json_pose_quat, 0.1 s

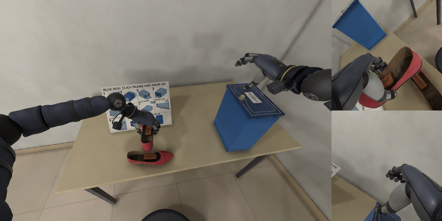R 568 -299 453, 62 17 -77, 74 20 64, 80, tips 15 -1 124, 20 94 125, 4 95 126, -13 95 122, -27 93 108. L 488 88 184, 0 0 -100, -6 100 0, 56, tips 14 -10 124, 21 -80 125, 4 -82 125, -13 -82 122, -28 -76 109. Base. Head 0 45. Camera 132 0 695, 71 0 -71, 0 -100 0
{"right": {"position": [0.568, -0.299, 0.453], "rotation": [0.208, 0.571, 0.746, 0.272], "gripper": 0.080, "thumb": [0.015, -0.001, 0.124], "index": [0.020, 0.094, 0.125], "middle": [0.004, 0.095, 0.126], "ring": [-0.013, 0.095, 0.122], "little": [-0.027, 0.093, 0.108]}, "left": {"position": [0.488, 0.088, 0.184], "rotation": [0.001, 0.028, -1.000, 0.002], "gripper": 0.056, "thumb": [0.014, -0.010, 0.124], "index": [0.021, -0.080, 0.125], "middle": [0.004, -0.082, 0.125], "ring": [-0.013, -0.082, 0.122], "little": [-0.028, -0.076, 0.109]}, "base": [0.000, 0.000, 0.000], "head": [-0.001, 0.786]}

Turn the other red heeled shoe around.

{"right": {"gripper": 0.081, "little": [-0.027, 0.096, 0.107]}, "left": {"position": [0.493, 0.106, 0.185], "rotation": [0.001, -0.055, -0.999, 0.002], "gripper": 0.041, "thumb": [0.015, -0.047, 0.116], "index": [0.020, -0.059, 0.121], "middle": [0.004, -0.069, 0.122], "ring": [-0.013, -0.077, 0.121], "little": [-0.027, -0.076, 0.109]}}
